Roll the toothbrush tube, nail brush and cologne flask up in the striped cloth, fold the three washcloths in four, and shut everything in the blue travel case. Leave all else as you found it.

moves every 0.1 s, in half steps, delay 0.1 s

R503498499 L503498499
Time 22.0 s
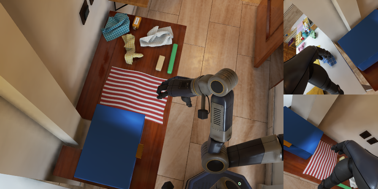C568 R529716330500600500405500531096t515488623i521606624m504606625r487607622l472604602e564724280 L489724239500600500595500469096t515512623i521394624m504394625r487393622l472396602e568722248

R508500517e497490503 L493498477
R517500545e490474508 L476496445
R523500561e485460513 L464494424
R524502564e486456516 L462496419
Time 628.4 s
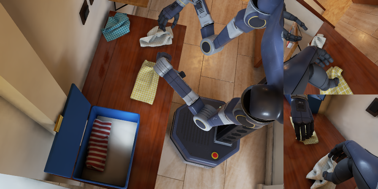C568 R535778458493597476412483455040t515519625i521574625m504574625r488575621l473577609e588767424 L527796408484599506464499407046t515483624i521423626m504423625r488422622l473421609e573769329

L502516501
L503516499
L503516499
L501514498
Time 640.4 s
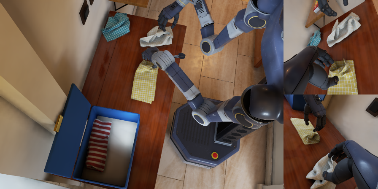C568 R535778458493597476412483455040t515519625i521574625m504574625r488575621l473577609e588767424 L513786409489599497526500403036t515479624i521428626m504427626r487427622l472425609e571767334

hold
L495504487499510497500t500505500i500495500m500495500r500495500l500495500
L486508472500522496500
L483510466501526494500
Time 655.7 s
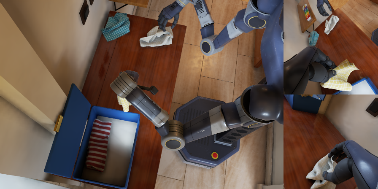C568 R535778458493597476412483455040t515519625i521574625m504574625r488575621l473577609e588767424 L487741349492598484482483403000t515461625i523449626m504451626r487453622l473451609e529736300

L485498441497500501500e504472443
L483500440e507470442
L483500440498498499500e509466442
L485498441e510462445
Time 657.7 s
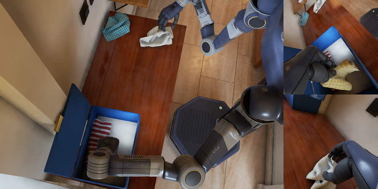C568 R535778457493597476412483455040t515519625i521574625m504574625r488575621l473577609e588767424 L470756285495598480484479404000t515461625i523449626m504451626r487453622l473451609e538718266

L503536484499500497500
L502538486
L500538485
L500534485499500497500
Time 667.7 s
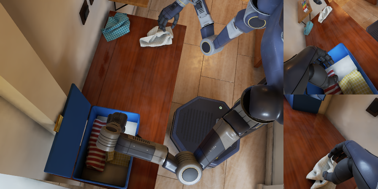C568 R535778458493597476412483455040t515519625i521574625m504574625r488575621l473577609e588767424 L478761314499599490483490402030t515476624i521431625m504430625r487430622l472428609e540728271

R501504516499500508500 L518492537505476494500
R501504516499500508500 L519492535505476494500e510512498
R500504515500500509500 L519492535506476492500
R500504515500500509500 L519492535506476492500
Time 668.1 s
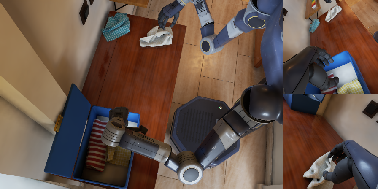C568 R534779461487596475414477455038t515520625i521573625m504573625r488574621l473576609e588767425 L481759321505600493499493400042t515481624i521425625m504425625r487425622l472423609e541731271

R500504515499500508500 L519492535505476494500
R499504517499500508500 L519492535505476494500
R499504517500500509500 L519492535506476492500
R500502515500500511500 L517492534506476492500
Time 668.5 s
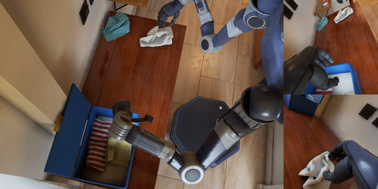C568 R534780464481595475415471455038t515520625i521573625m504573625r488574621l473576609e588766427 L486758329512599499518497402042t515482624i521425625m504424625r487424622l472423609e544735271

R499502513499500508500 L517492534505476494500
R498504514499500508500 L520492533505476494500
R500504515499500508500 L520492533506476492500
R500504515499500508500 L520492533506476492500e505510502
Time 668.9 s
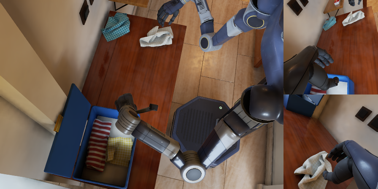C568 R533781468475593474418465455038t515520625i521573625m504573625r488574621l473576609e587766428 L490756337517598506536499407042t515482624i521425625m504424625r487424622l472423609e546739273

R500504515500500509500 L519492535505476494500
R500504515500500509500 L518494532506476492500
R498506510499500508500 L519498526509478491500
R498510505499500508500 L518504519510476492500
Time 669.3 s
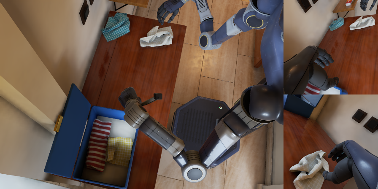C568 R532782471469591474420460455038t515520625i521573625m504573625r488574621l473576609e586765430 L494755345522597514552500415042t515482624i521425625m504424625r487424622l472423609e548742274

R498512504499500506500 L517506516510476492500
R498512504499500506500 L519508515512476492500
R496512505499500506500 L518508515512474492500
R496512505499500506500 L517506516510476492500
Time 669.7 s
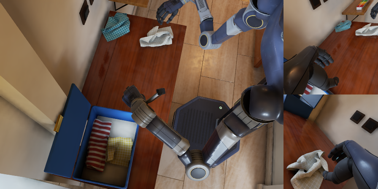C568 R531784472464589472422455456038t515520625i521573625m504573625r488574621l473576609e587766430 L497756350524593526567503426042t515482624i521425625m504424625r487424622l472423609e554749275

R496510505498500505500 L517506516510476492500
R496510505499500506500 L519508517512476492500
R496512505499500508500 L519508517512476492500
R498512504499500508500 L519508515510474492500e536524517
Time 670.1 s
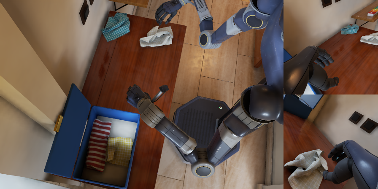C568 R529787473460587472425451456038t515520625i521573625m504573625r488574621l473576609e587765431 L501758354524589539580504441042t515482624i521425625m504424625r487424622l472423609e561756279

R498512505499500506500 L519508515510474492500
R497512503499498506500 L519508515512476492500
R496510505499498506500 L519506517512476492500
R496512505499500506500 L519506517512476492500
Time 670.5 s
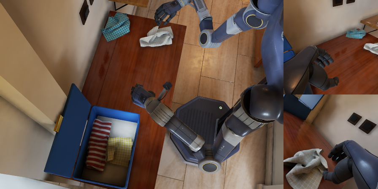C568 R528790474456584470428447456038t515520625i521573625m504573625r488574621l473576609e586765432 L505759358521583551591503458042t515482624i521425625m504424625r487424622l472423609e571762284

R497512503499500506500 L519508515510476492500
R497510503499500506500 L518508515510478493500
R499504502 L511504509506486496500
hold
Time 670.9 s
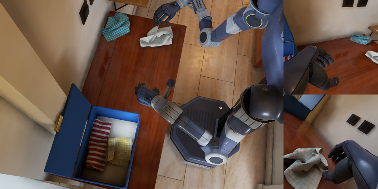C568 R527793475452582470431443456038t515520625i521573625m504573625r488574621l473576609e586764433 L508761362515577562597500476042t515482624i521425625m504424625r487424622l472423609e581768293

hold
R501500498
hold
R501498498500502500500 L503498499
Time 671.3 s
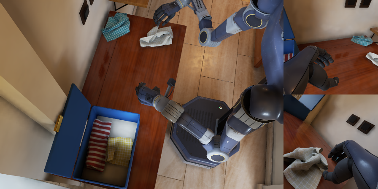C568 R526793476451582470431443456038t515520625i521573625m504573625r488574621l473576609e586764433 L508761363515577562598500478042t515482624i521425625m504424625r487424622l472423609e582769294

R498500495500512500500
R494504489500524500500
R493504486500528500500
R493504486500528500500
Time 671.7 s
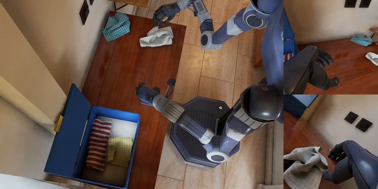C568 R525794475449582474427443463038t515520625i521573625m504573625r488574621l473576609e589766429 L508761363515577562597500478042t515482624i521425625m504424625r487424622l472423609e582769294

R492506488499528502500
R492504490499528502500
R496500494500518500500
hold
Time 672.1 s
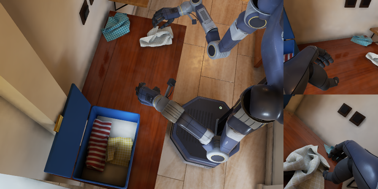C568 R523795472444582485421442480038t515520625i521573625m504573625r488574621l473576609e599770418 L508761363515577562597500478042t515482624i521425625m504424625r487424622l472423609e582769294

R503500499
hold
hold
hold
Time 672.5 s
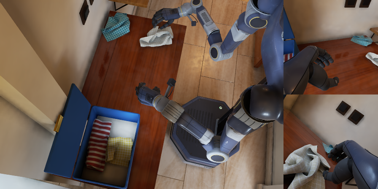C568 R523795472444582487420443482038t515520625i521573625m504573625r488574621l473576609e600771417 L508761363515577562597500478042t515482624i521425625m504424625r487424622l472423609e582769294

R494498495500494500500
R485498493500488500500
R484498493500486500500
R485496493500486500500
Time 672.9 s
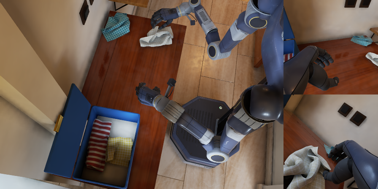C568 R521795471445582484421443477038t515520625i521573625m504573625r488574621l473576609e597770419 L508761363515577562597500478042t515482624i521425625m504424625r487424622l472423609e582769294

R485494495
R485494495
R491494496
hold
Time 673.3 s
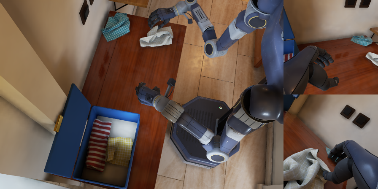C568 R517794470446582481422443473038t515520625i521573625m504573625r488574621l473576609e593769421 L508761363515577562597500478042t515482624i521425625m504424625r487424622l472423609e582769294

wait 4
R503500499
hold
hold
hold
R504500502t500505500i500496500m500495500r500495500l500496500
R506502501
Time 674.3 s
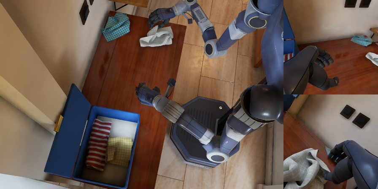C568 R517794470446582481422443474038t515520625i521573625m504573625r488574621l473576609e593769421 L508761363515577562597500478042t515482624i521425625m504424625r487424622l472423609e582769294

R506502501t500505500i500495500m500495500r500495500l500496500
R506502501t500505500i500495500m500495500r500495500l500495500
R506502501t500505500m500495500r500495500l500495500
R506502501t500505500i500495500m500495500r500495500l500495500
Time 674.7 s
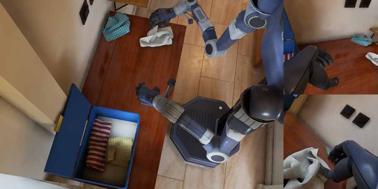C568 R518795471446582481422443473026t515526625i521568625m504567625r488568622l473571609e594769421 L508761363515577562597500478042t515482624i521425625m504424625r487424622l472423609e582769294

R506502501t500505500i500495500m500495500r500495500l500495500
R506502501t500504500i500495500m500495500r500495500l500495500
R506502501t500505500i500495500m500495500r500495500l500495500
R506502501t500505500i500495500m500495500r500495500l500494500
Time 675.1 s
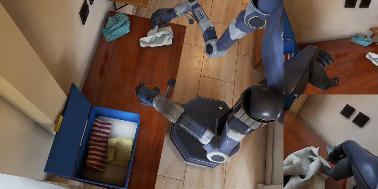C568 R519795471446582481422443474014t515532625i521562625m504561625r488561622l472564609e594769421 L508761363515577562597500478042t515482624i521425625m504424625r487424622l472423609e582769294

R506502501t500505500i500495500m500495500r500495500l500494500
R506502501t500505500i500495500m500495500r500495500l500494500
R506502501t500505500i500495500m500495500r500495500l500494500
R506502501t500505500i500495500m500495500r500495500l500494500
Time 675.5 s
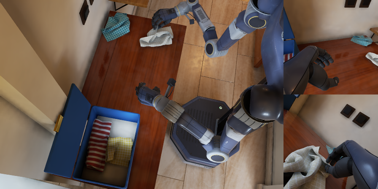C568 R520796471446582481422443474003t515538625i521556626m504555625r488555622l472557609e594769421 L508761363515577562597500478042t515482624i521425625m504424625r487424622l472423609e582769294

Rt500506500i500494500m500495500r500495500l500494500
Rt500507500i500493499m500495500r500495500l500495500
Rt500508499i500493498
Rt501516494i499490496m500495497
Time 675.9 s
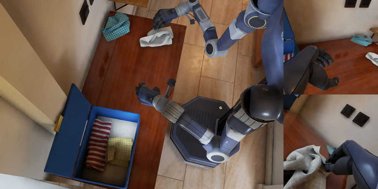C568 R521797472446582481422443474000t515540626i521553626m504550626r488549622l472550610e594769421 L508761363515577562597500478042t515482624i521425625m504424625r487424622l472423609e582769294

Rt502529488i498483493m501490495
Rt504538482i497478490m501488494
Rt504537483
hold
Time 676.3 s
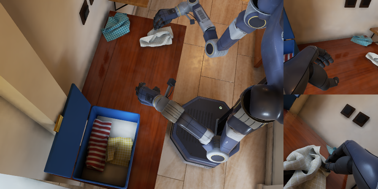C568 R521797472446582481422443474000t516542626i521552626m505549626r488547622l472549610e594769421 L508761363515577562597500478042t515482624i521425625m504424625r487424622l472423609e582769294

hold
hold
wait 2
R500478496495504496500 L503500499503498499500
R497456492491508491500 L502502501504496500500
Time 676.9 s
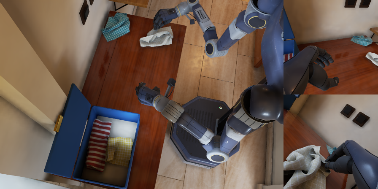C568 R521796471446582481422443474000t517542626i523552626m508549627r488547622l472549610e594769421 L508761363515577563597499478042t515482624i521425625m504424625r487424622l472423609e582769294

R497448492489510491500 L502502501504496500500
R497448492489510491500e491498491 L503502499504496500500
R497450492490510489500 L501502498504496500500
R497450492488510488500 L500502500504496500500
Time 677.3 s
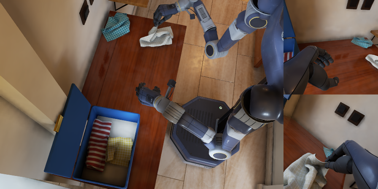C568 R520785470451584478416448485000t517542626i523552626m508549627r488547622l472549610e594769420 L508762363513574566598500481042t515482624i521425625m504424625r487424622l472423609e585770297

R497448492487510490500 L502502501504496500500
R496450489489510491500 L502502501504496500500
R492454483489510491500 L502502501504496500500
R488456479487512494500 L502502501504498500500
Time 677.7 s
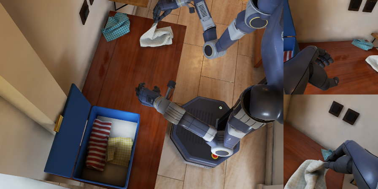C568 R519774467456586474411454496000t517543626i523552626m508549627r488547622l472549610e592768419 L508762364511572569599500484042t515482624i521425625m504424625r487424622l472423609e588771300

R487458476487512494500 L502502501504498500500
R487458476487512494500 L502502501504496500500
R487458476487512494500 L502502501504496500500
R488458477486510496500 L502502501504496500500
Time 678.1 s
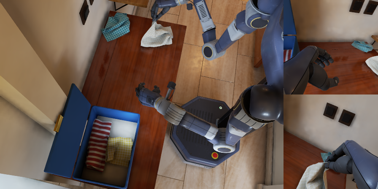C568 R516765462458585469409458509000t517543626i523552626m508549627r488547622l472549610e590768418 L508763364510569571599500486042t515482624i521425625m504424625r487424622l472423609e591772304

R487456475486510496500 L500502500504496500500
R487458475487512494500 L502502501504496500500
R487458476487512494500 L503504499504496500500
R487458476487512494500 L502502501504496500500
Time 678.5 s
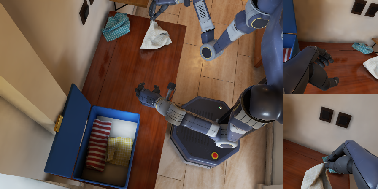C568 R512755457458584465409464521000t517543626i523552626m508549627r488547622l472549610e587767417 L508763365508567574599500489042t515482624i521425625m504424625r487424622l472423609e594772309

R487458475485512493500e469486490 L502502501504496500500
R488458477487512494500 L502502501504496500500
R487458476487510494500 L502502501504496500500
R487458475486510496500 L502502501504496500500
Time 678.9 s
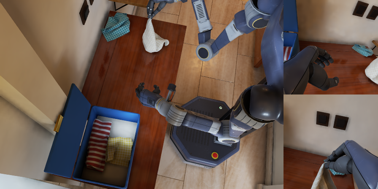C568 R509746451459582460410470533000t517543626i523552626m508549627r488547622l472549610e581764415 L507764365506564577600500492042t515482624i521425625m504424625r487424622l472423609e597772314

R487466470487512499500 L502502501504496500500
R485474465487512499500 L502502501504496500500
R485476460488512501500 L503502499504496500500
R485478460488512501500 L502504501504498500500
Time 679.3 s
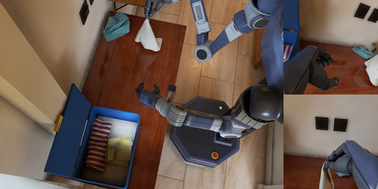C568 R505739444456578455413476543000t517543626i523552626m508549627r488547622l472549610e578762412 L507764365503561579600500495042t515482624i521425625m504424625r487424622l472423609e600772319

R484478462488512501500 L502504501504498500500e508496526
R484476462488514503500 L502502501504496500500e511494529
R485478460488514501500 L503502503504496500500e510496522
R484478462488512501500 L504502502504496500500
